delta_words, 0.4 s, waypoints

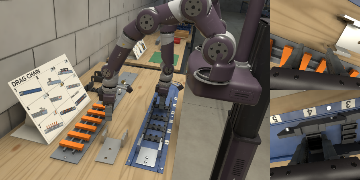R 194 617 1096, 1 100 0, -25 0 -97, 35. L -80 575 901, 0 100 0, -3 0 -100, 56. Base. Camera 656, 3 44 90, 100 -7 0

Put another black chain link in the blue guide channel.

R down 21 tipaway 0 close 35 L right 0 B500500500
